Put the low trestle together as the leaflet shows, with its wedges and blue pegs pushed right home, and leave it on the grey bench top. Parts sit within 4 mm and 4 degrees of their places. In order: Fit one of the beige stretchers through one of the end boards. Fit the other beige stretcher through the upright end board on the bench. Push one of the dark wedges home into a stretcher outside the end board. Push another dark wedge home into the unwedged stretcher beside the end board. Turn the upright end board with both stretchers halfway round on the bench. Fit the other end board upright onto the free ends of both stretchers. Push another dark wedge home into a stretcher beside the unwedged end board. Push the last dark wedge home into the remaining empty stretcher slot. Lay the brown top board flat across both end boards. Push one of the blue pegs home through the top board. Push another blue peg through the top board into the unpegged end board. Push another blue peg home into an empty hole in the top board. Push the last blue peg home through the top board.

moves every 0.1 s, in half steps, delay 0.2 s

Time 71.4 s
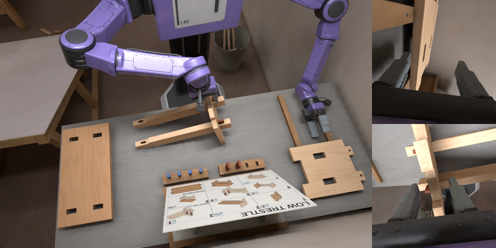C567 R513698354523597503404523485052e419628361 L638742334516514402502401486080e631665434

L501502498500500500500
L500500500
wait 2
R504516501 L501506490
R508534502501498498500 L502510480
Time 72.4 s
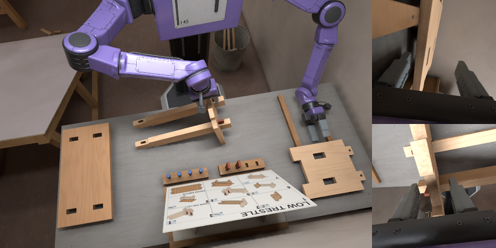C567 R515705355524597504404524484052e421631360 L638745329515514402503401486080e628668430

R512538503 L505500468
R506528502 L505498474
R504516501 L502500484
R502508501 L501500490
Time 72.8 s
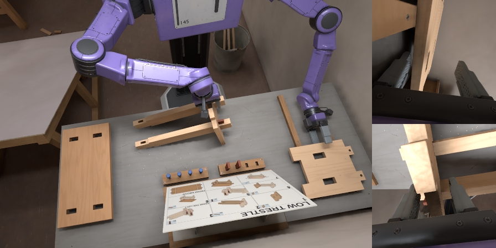C567 R517712355524597505405525483052e424634358 L639745323515514402503401487080e626670426

hold
hold
L500498500
R500500500500500500460 L500498500500500500460
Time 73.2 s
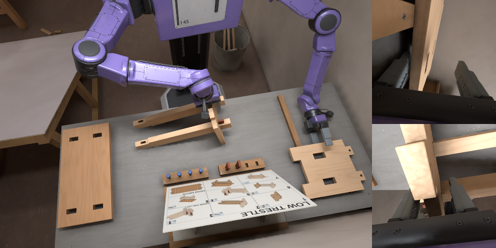C567 R518713355524597504405525483052e424635358 L639745322516514402503401486080e625670425

R500500500500500500460 L500498500500500500460
R500500500500500500465 L500500500500500500460
L500498500500500500460
L500498500500500500462
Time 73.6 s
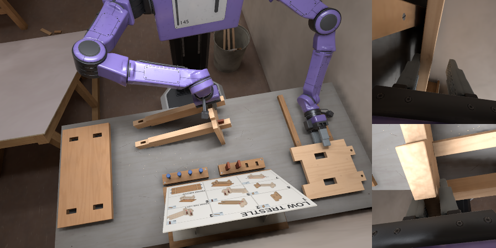C567 R518713355524597504405525483022e424635358 L639745322516514402503401486038e626670425

hold
L500500500
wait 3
R502498501499500502500 L500496500
R516494502497502512500e533492493 L500480500
R530486504496504522500 L500462500
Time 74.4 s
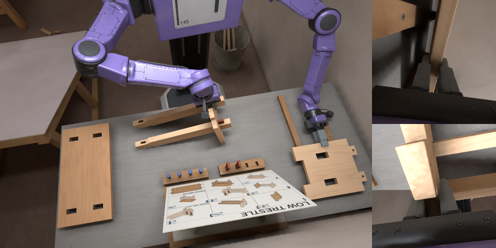C567 R518713355524597504405525483022e424635358 L639745322516514402502401487018e625670425

R537482500496512528500 L500450500
R533478495498520531500 L502448501
R520472487498530529500 L501460502
R509472482497536526500
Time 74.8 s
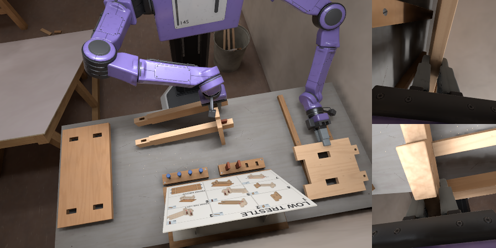C567 R523712355512599503402513488022e436631357 L639739321516516403503401484018e629665428

R502476480497540524500
R498482477498542522500
R496486476499544518500e534484505
R492488477500544515500e524488505 L499496502
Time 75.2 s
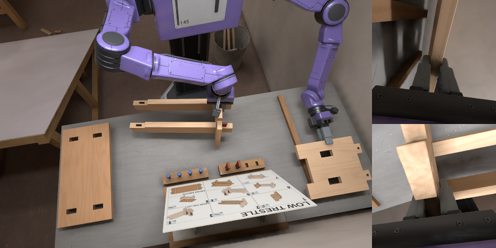C567 R524709351501600501401501511023e445625358 L639737321515516402503401485018e629663429

R486490477501544513500e513490504
R482492476501544511500e505484505 L498494501494500498500
R480492476502546509500e503484505 L498494501
R482494476502546509500e498484506
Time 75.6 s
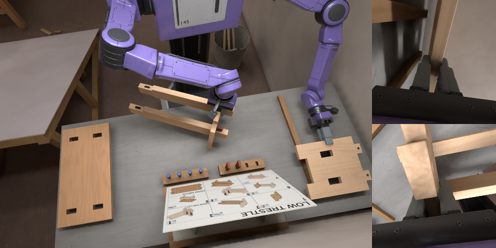C567 R523708347497600501407496536023e447624358 L639737321516515402503401485018e629663429

R481494478502546507500e499488504
R481492480504546507500e496486505
R478492481504546507500e495486505
R480492484505546505500e494482507
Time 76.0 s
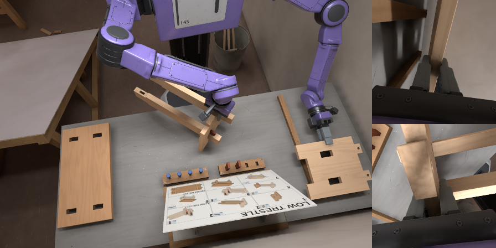C567 R520708343496600502420496560023e446622358 L639737321516515402503401486018e629664429

R481494486504542507500
R482494489505538505500
R486494492505528505500
R489492495505520504500 L499494502494500498500
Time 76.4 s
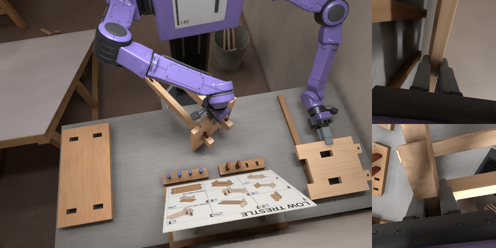C567 R517708340496600504438495579023e445620359 L639737321516515402503401486018e629664429

hold
hold
R497492503505502504500
hold
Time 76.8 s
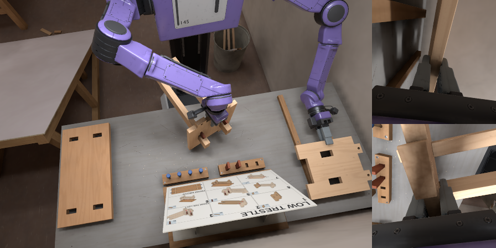C567 R516708338497600504446495584023e445619359 L639737321516514402502401486018e629664429

hold
R496494505
hold
L497494503
L497492503
hold
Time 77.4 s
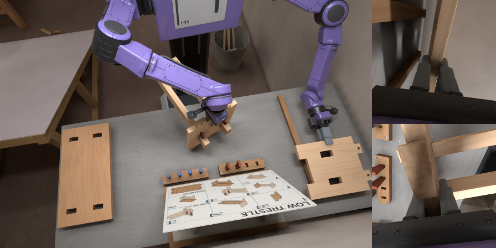C567 R516708338497600504446495584023e445619359 L639737321516514402502401486018e629664429

hold
hold
R491492502505516504500
R486492498503530503500
R480490496501544502500
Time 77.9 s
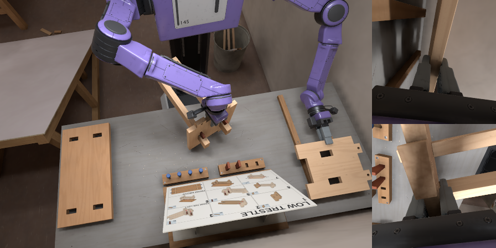C567 R516708338497600504446495584023e445619359 L639736321516514402502401486018e629664429

R478490496501548502500e481484507 L499494504
R476490497501548502500e479484507
R476492497503548503500 L496494505
R475492499504548501500 L486488521497500487500
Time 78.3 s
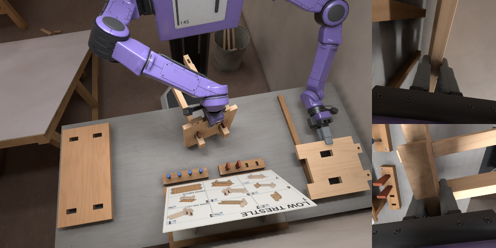C567 R514708337498600503468497595023e442616361 L639737322516514402502401486018e629664429

R477492502506548502500 L470482541497502472500
R476492506506548502500 L458476561499504460500
R475492507506548502500 L447470568498506454500
R474492509506548500500 L444468572499506452500
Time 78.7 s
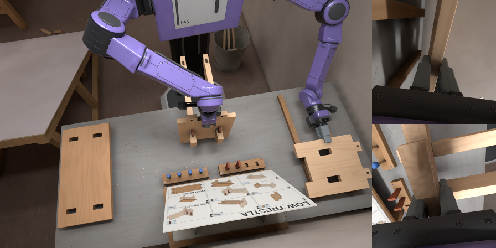C567 R510708336499600502496498600023e441612362 L637735325517513402494401486018e631662433

R474492509504550499500e482480512 L442468573500504450500
R476492512506550500500e482480512 L440468572500504450500
R475492514506550502500e484480512 L440468574500504450500
R475492516506548500500e486478513 L440466574500504450500
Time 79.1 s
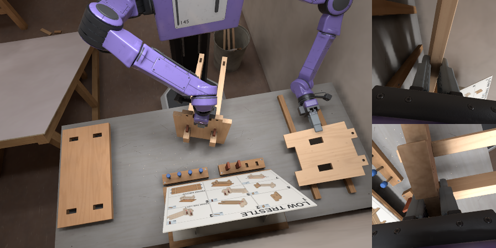C567 R506708337500600502525498597023e440608364 L628731337517510402467407485018e634659441

R476492518504548499500e484478514 L440468574500504448500
R474492520504548499500e483476516 L440468574500504448500
R475492522504550499500e483478516 L438468574500504448500
R475494522505550497500e485476517 L437470576500504450500
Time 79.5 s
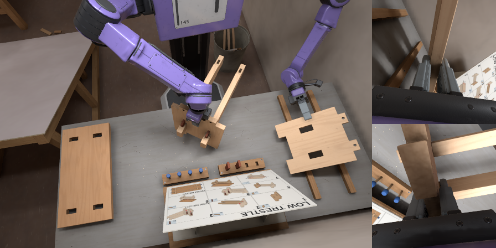C567 R502708339499600502552499585023e439604367 L618727349518507402441421484018e635656449

R475494522505548497500e482476518 L437472576500504450500
R475494524505548495500e482476518 L437474576500504450500
R473492523505548495500e482476520 L438474574500502448500
R472492525504550495500e481476522 L438476574502502449500
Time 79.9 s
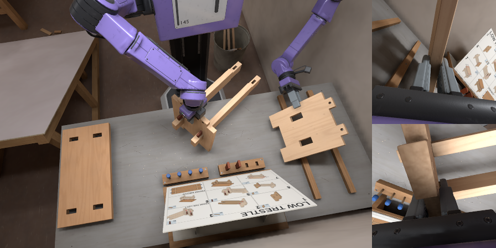C567 R498708342499600502575499567023e439600370 L609722362517503402421441484018e636655454

R470494525504550495500e481476522 L437480576502502449500
R470496527504548495500e479478521 L437482576502504449500
R472498525504546493500e480480519 L435484575503504451500
R475500524504540493500e481484515 L439488570502502455500
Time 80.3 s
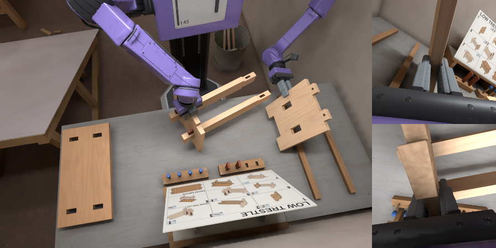C567 R493708345500600502589499545023e438596373 L600719372517501402408464484018e635655457

R480504519502534492500e487490511 L441492562503502461500
R486506513500522492500e488496505 L450502546500502469500
R493508509500512492500e489502501 L458508530500502479500
R496506505e488506497 L470514517
